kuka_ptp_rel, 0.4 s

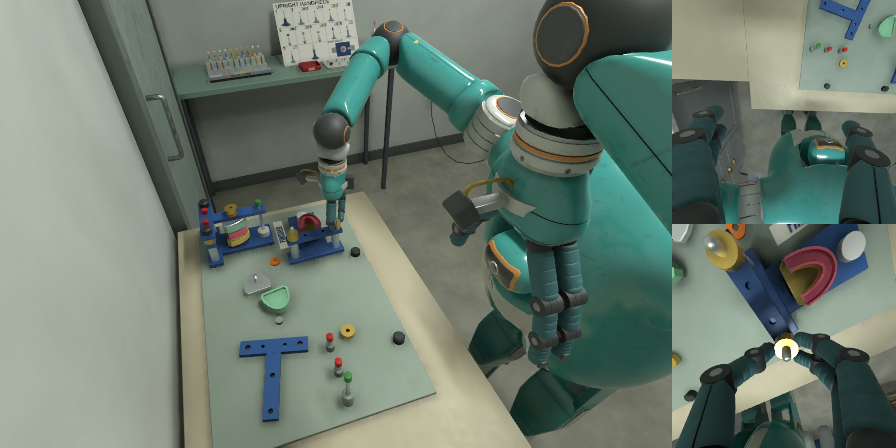R joints 115 98 -104 128 99 -72 166, 374 -328 107, 0 0 -100, -44 -90 0, 19, tips 0 -17 145, 12 19 146, -12 18 146. L joints 128 66 -54 106 -51 115 -7, 342 146 406, 0 0 -100, 0 -100 0, 126, tips 0 75 145, 12 -74 147, -12 -74 147. Torso joints 443. Base. Camera 565 336 707, -21 -72 -66, -95 30 -2

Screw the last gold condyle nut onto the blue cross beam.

R: PTP_REL {A1 -1.29, A2 0.25, A3 1.39, A4 -0.15, A5 -0.04, A6 -0.40, A7 -18.92}
R: GRIP(24.9)
R: SET_thumb({thumb_x 0.0, thumb_y -12.1, thumb_z 3.2})
R: SET_index({index_x 0.0, index_y 11.7, index_z 3.1})
R: SET_middle({middle_x 0.0, middle_y 11.7, middle_z 3.1})
